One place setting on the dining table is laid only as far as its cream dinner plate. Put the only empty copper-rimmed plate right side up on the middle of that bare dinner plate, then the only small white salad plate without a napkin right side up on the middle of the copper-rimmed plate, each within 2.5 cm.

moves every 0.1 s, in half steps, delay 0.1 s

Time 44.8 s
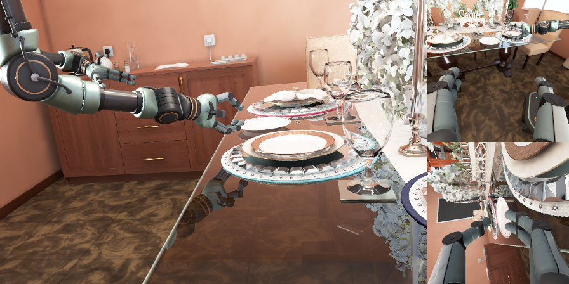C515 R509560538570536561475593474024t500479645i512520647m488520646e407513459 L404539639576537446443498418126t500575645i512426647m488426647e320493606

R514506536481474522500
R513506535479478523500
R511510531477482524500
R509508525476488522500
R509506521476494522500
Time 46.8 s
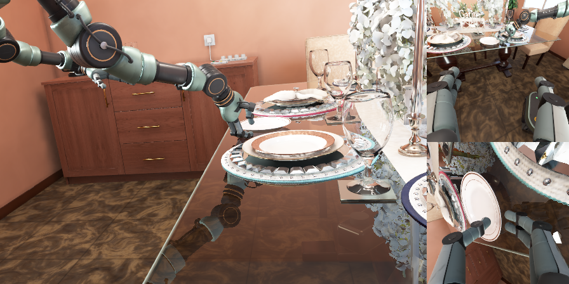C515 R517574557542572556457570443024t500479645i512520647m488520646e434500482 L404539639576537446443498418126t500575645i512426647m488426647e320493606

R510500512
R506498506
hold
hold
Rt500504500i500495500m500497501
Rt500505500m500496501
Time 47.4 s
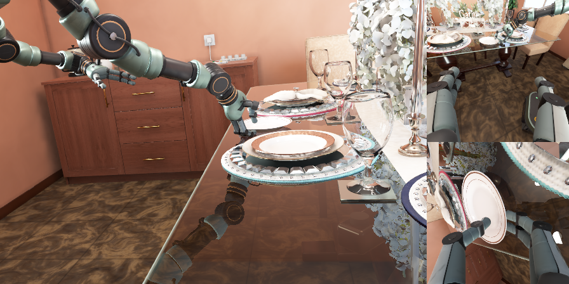C515 R519574559542572556457569442023t500479645i512519647m488519646e437498484 L404539639576537446443498418126t500575645i512426647m488426647e320493606

Rt500505500i500494500m500495500
Rt500505500i500501500m500494500
Rt500505500m500494499
Rt500505500m500497500
Rt500505500m500500499
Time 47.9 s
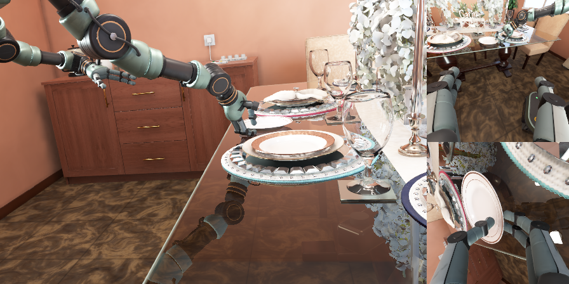C515 R519575559542572556457570443011t500487645i512518647m488513647e437498484 L404539639576537446443498418126t500575645i512426647m488426647e320493606

Rt500505500
Rt500505500
Rt500505500
Rt500505497i500494498m500494498
Rt500511493i500487495m500488495
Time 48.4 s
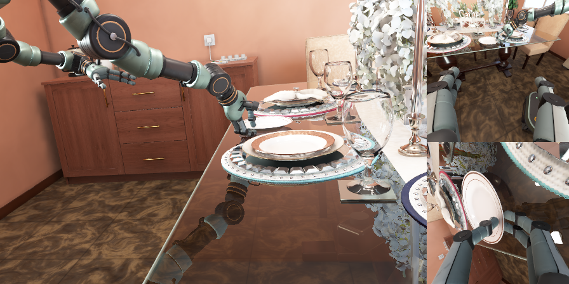C515 R519575559542572556457570443005t500494645i512518647m488515646e437498484 L404539639576537446443498418126t500575645i512426647m488426647e320493606

Rt500518488i500481492m500481492
Rt500517489i500484493m500482492
Rt500517490
R498492497507500496500
R497484495514500489500
R497478495521500484500
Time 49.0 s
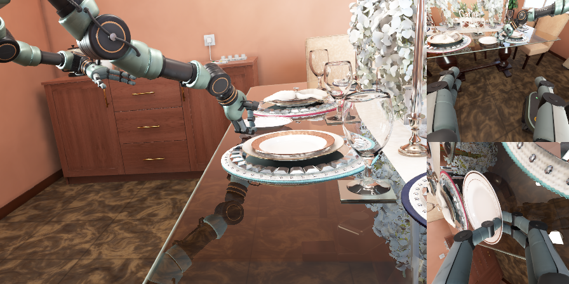C515 R519574560543569558459572445000t500498642i512511645m488510645e435500482 L404539639576537446443498418126t500575645i512426647m488426647e320493606

R497472495526500481500
R497472495524500482500
R497474495521500484500
R498474497520500487500
R498472497518500488500
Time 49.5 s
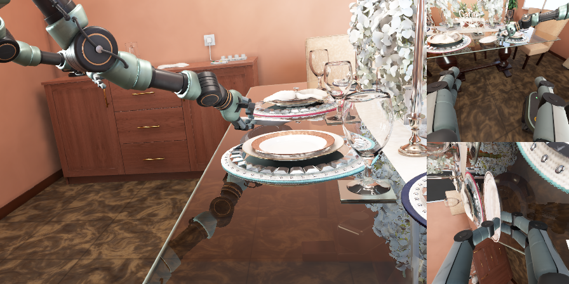C515 R519567559552549570471587461000t500497643i512511644m488510645e429504477 L404539639576537446443498418126t500575645i512426647m488426647e320493606

R498470497517500486500
R497464492517500486500
R500454471516498487500
R505444449512498490500t500519488i500487495m500485494
R508444424507498496500
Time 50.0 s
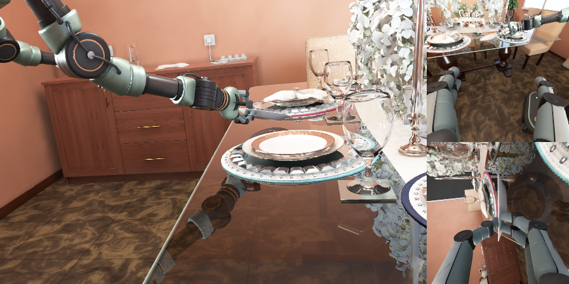C515 R520558555556533576480594473000t500496643i512511644m488510645e425508469 L404539639576537446443498418126t500575645i512426647m488426647e320493606

R508452406504496500500
R513462394502496499500
R511472393502496499500
R511484393
R512490390502496499500
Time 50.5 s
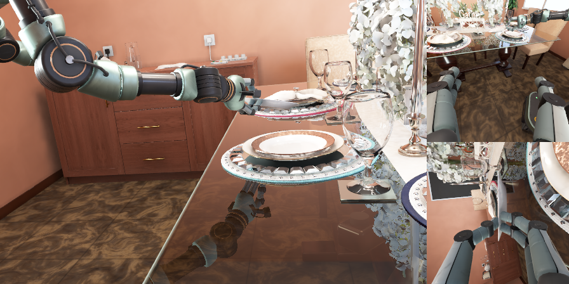C515 R523549530554532578482595474000t500497643i512511644m488510645e424508445 L404539639576537446443498418126t500575645i512426647m488426647e320493606

R511494393502496499500
R513496391502496499500
R513502391
R512504390502498499500
R511512395502496499500
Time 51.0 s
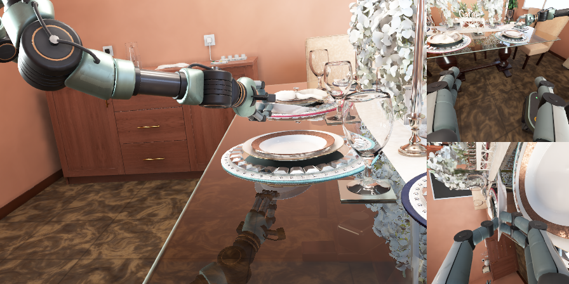C515 R526549502552531580483595474000t500496643i512511644m488510645e428501425 L404539639576537446443498418126t500575645i512426647m488426647e320493606

R510516408
R509518425
R507516448
R503508472
R499500491
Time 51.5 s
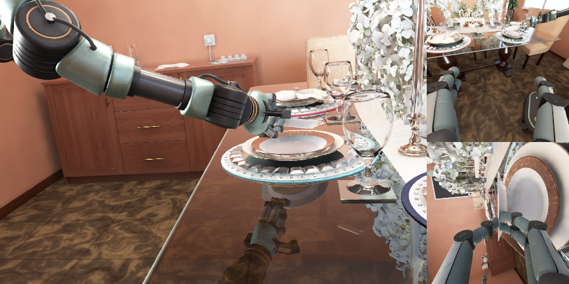C515 R529554482550531581483595474000t500496644i512511644m488510645e431497420 L405539639576537446443498418126t500575645i512426647m488426647e320493606

hold
hold
R500510496500498500500
R501522494497498502500
R501526497487500509500
